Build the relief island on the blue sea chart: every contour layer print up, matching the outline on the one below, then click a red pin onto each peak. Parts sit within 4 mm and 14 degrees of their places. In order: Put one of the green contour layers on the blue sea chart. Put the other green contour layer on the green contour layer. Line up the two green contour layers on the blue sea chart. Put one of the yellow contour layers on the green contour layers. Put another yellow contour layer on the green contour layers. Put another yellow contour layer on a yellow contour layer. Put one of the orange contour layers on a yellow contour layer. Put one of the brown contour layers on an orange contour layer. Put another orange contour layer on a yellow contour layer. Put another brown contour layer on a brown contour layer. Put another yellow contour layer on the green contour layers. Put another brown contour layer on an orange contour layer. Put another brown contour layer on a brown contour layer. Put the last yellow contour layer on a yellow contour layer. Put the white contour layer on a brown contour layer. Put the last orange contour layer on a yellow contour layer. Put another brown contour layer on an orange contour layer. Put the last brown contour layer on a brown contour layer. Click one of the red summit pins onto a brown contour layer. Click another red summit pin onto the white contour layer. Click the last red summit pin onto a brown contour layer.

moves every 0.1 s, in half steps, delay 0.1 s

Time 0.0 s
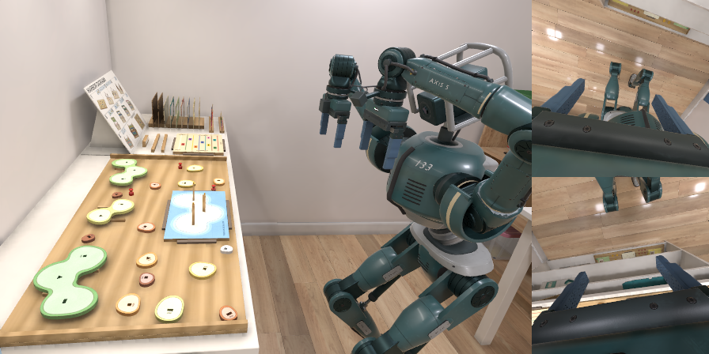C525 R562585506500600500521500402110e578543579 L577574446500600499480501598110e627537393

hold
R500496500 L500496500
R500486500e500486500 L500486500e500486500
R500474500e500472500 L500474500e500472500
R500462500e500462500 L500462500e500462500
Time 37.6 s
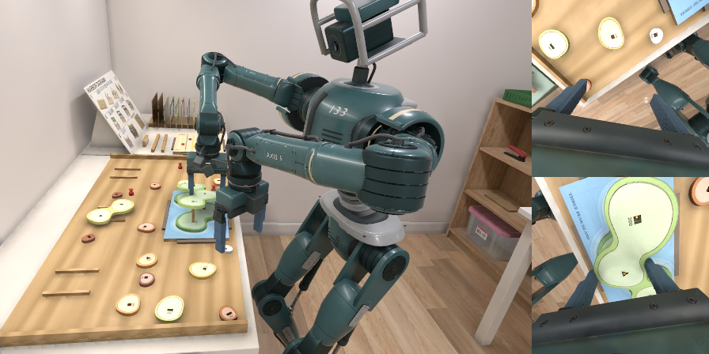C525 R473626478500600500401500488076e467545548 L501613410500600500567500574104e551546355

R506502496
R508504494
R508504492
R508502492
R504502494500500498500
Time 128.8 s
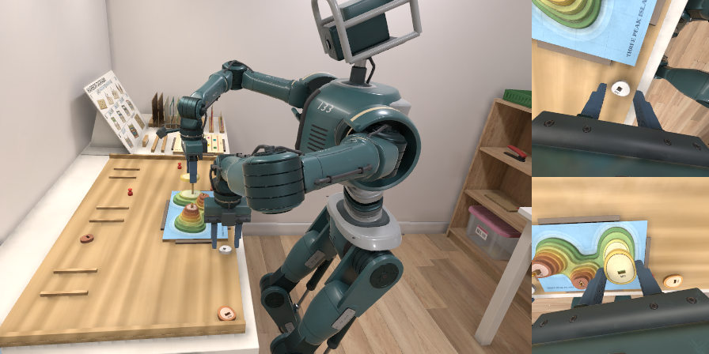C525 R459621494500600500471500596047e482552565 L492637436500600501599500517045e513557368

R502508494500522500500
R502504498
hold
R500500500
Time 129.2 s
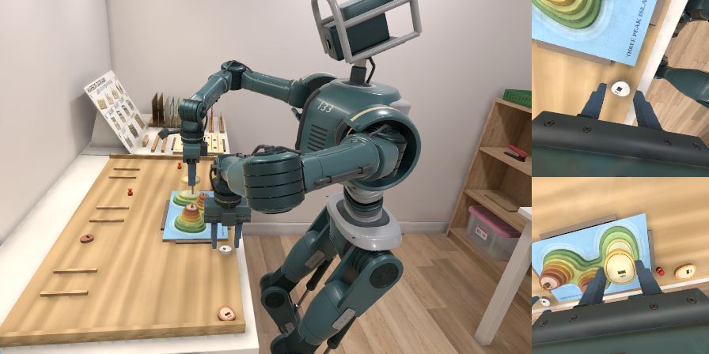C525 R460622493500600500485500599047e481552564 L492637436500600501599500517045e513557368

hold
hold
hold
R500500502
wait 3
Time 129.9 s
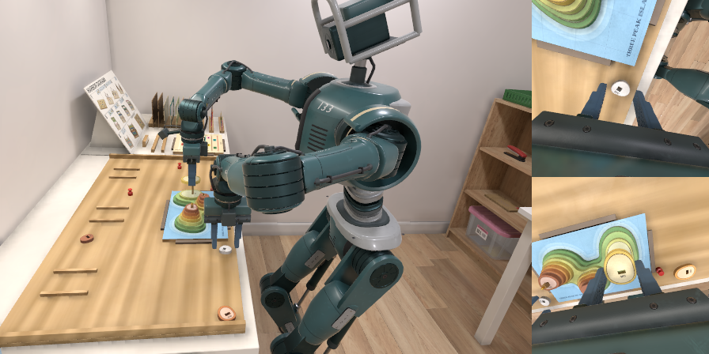C525 R460622493500600500485500599047e481552564 L492637436500600501599500517045e513557368

R500508500 L500512500500502500500
R500514500 L500524500
R500518500 L500522502500502500500
R500514500 L500512502500502500474
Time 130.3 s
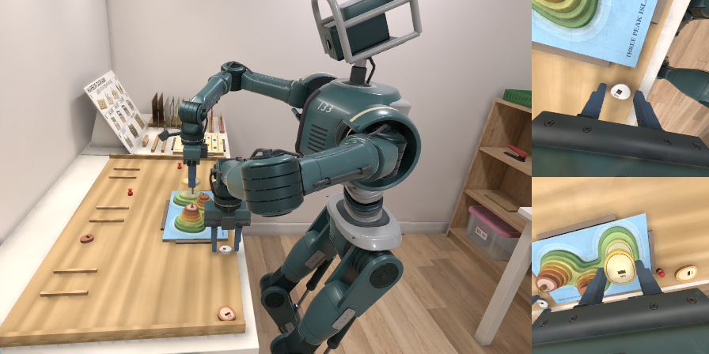C525 R460624493500600500485500599047e481553564 L492640436500600501599500516045e512558368

R500510500
R500504500
hold
hold
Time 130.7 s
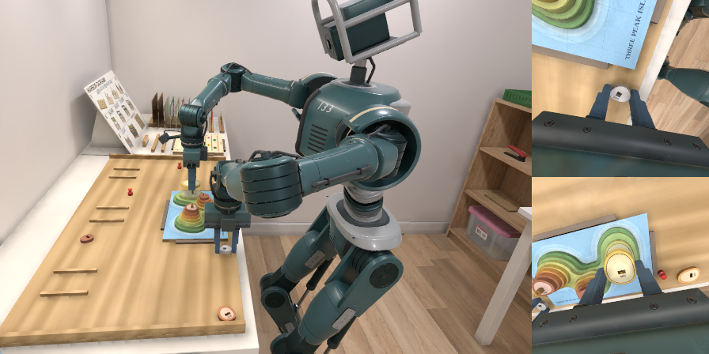C525 R460626493500600500485500599047e481554564 L492641436500600501599500515031e512559369

hold
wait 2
R500524500
R500544500
R500540500
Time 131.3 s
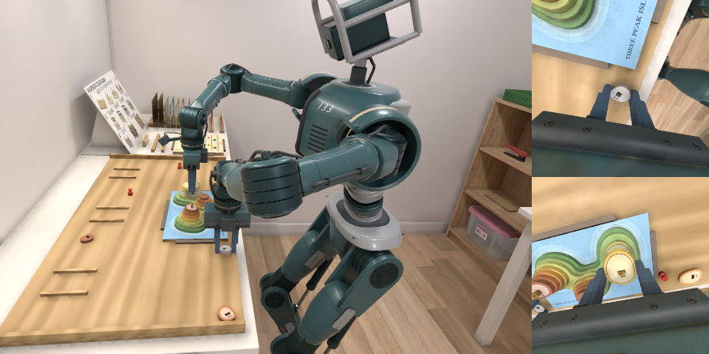C525 R460629493501600500485500599047e481555564 L492641436500600501599500515030e512559369

R500520500498500500510
R500506500
R500502500 L500502500
hold
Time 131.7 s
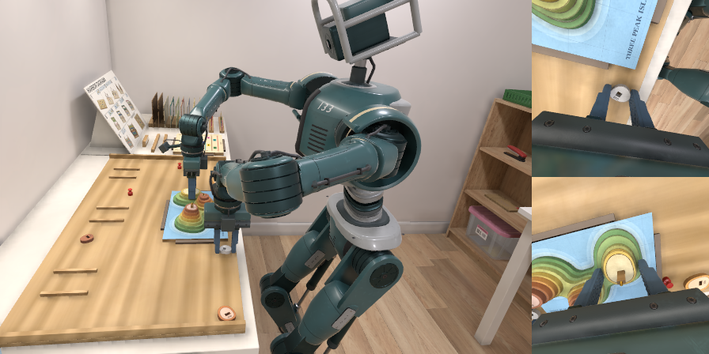C525 R460633493501600499485501599057e480558563 L492641436500600501599500515030e512559369

R500498500 L498498500500498500500
R500482500 L496488504500490500500
R502462506500498500505 L490474508500480500500e496482504
R511442524500490500500 L482466518500462500500e488480514
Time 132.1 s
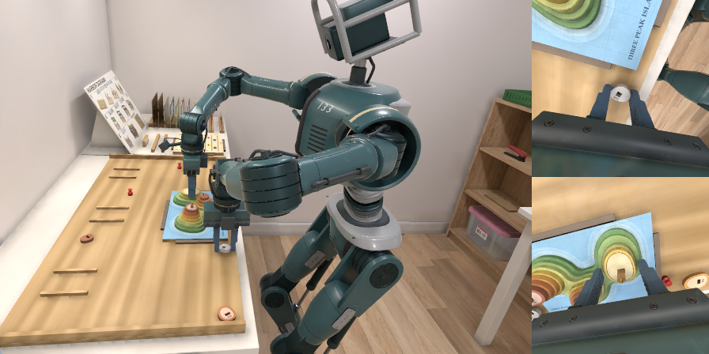C525 R460630493501600499485501599057e481557564 L491639437500600501598500520030e512559369

R519440546500482500500 L473466527500444500500e482484520
R528472571500472500500 L467466533500430500500e479488526
R536514591500466500500 L463464535500422500500e477484533
R540542599502462500500 L463462537500418500500
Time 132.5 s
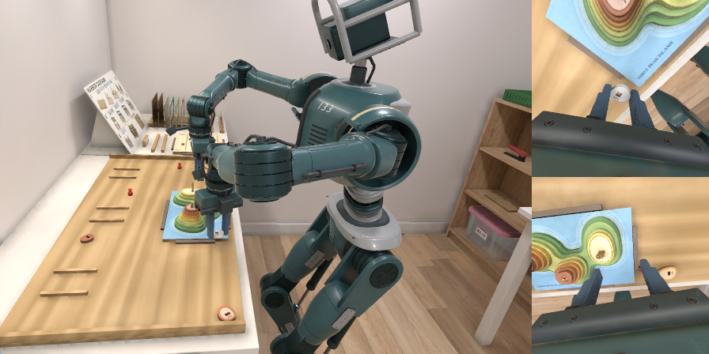C525 R464622505500600499469501595062e486552574 L485632442500600500580500560030e508555373

R538548597502462500500e562518577 L463460537500418500500
R536548587500466500500e564516569 L463462537502418500500
R532542577500470500500 L461462537502418500500
R523538557502476498500 L461464537500418500500
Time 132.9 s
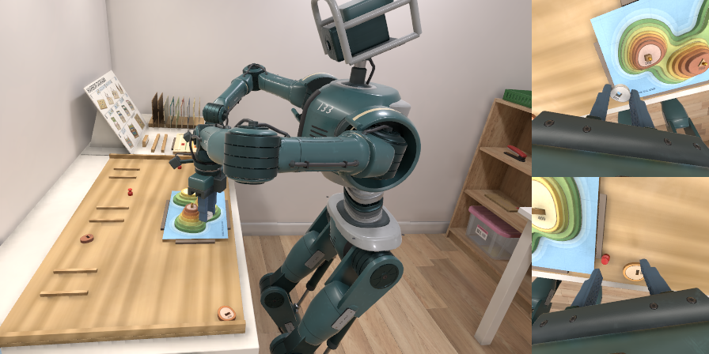C525 R472632525500600499445501584062e499556591 L477624450500600501531499595030e503552380

R515530536500484498500 L463470537500418500500e479482544
R506520518 L465484533500424502500e481486542
R502506506 L469496529500432502500e485496534
L474506523500446500500e489502526
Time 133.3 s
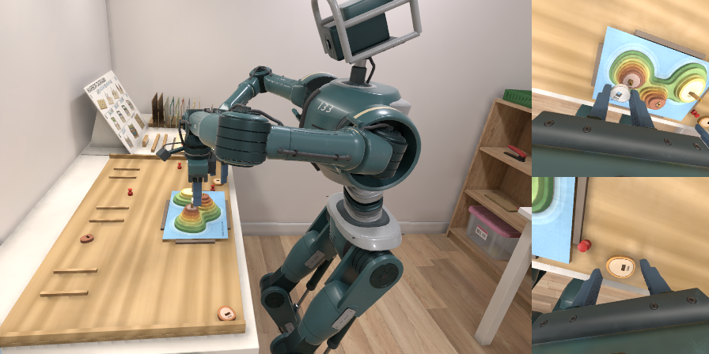C525 R475638532500600499437501578062e506559597 L469619458500600500474500596030e499548389

L482510516502462500500
L490508508500480500500
hold
L500502500
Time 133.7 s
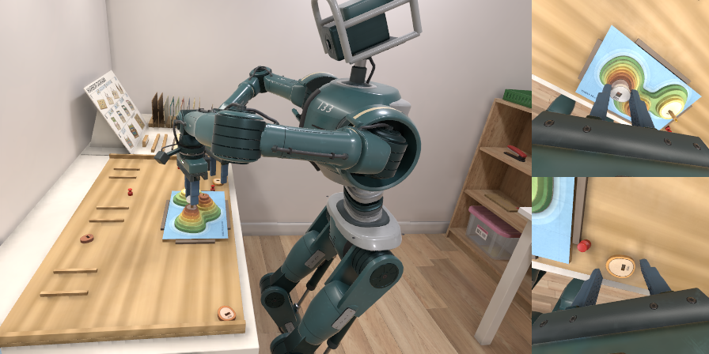C525 R475637532501600499437501578062e506559597 L466620461500600500451500587030e497549394

hold
hold
hold
R500514500500498500500 L500506500
R500524500500496502500 L500514500
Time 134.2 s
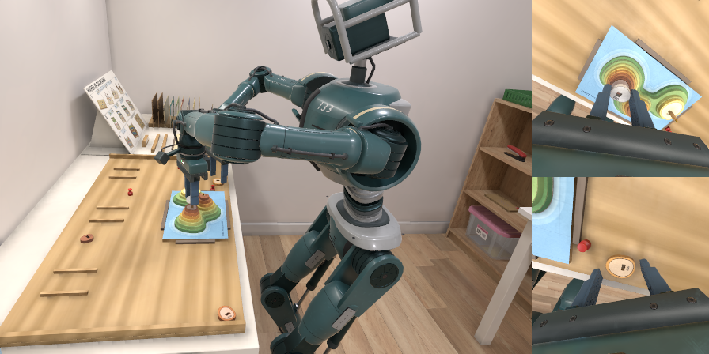C525 R475637532501600499437501578062e506559597 L466620461500600500451500587030e497549394

R500522502 L500518500
R500512500500500500474 L500514500
L500508500
R500502500
